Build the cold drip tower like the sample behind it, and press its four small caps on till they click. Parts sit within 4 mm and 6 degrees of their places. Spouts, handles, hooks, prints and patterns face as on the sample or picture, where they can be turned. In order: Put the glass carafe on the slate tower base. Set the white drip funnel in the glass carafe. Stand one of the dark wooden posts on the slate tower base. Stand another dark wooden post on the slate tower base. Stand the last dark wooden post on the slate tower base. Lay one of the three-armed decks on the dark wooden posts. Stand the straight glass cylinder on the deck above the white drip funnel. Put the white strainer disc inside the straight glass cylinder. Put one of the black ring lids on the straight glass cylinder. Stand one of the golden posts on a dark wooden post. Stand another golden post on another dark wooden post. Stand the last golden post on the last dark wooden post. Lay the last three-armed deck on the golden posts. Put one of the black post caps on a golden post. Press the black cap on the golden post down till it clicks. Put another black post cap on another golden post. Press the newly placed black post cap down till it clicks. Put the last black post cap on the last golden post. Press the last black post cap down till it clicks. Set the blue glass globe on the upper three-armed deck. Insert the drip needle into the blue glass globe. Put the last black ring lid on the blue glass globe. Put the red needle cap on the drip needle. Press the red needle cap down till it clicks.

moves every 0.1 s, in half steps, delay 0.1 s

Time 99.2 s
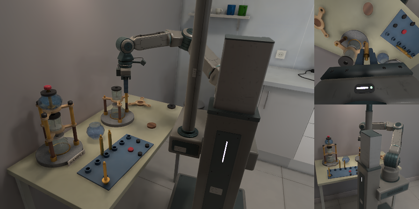C526 R466608504499600500518500402014e548547538

R487484603500500500500e519510515
R485490601e511514513
R485500587e505518510
R486508567
R490514542
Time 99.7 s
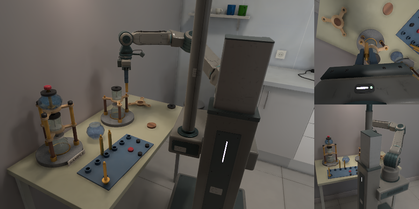C526 R463607528500600500518500402014e550551541

R495514520
R500508506
R500502500
hold
hold
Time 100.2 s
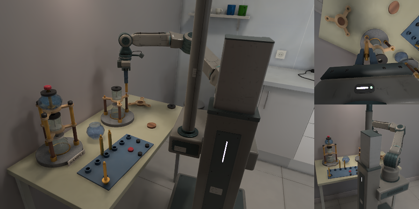C526 R462609531500600501518501402014e550552541

hold
R500502500
R498506500
R498508500
R500508500
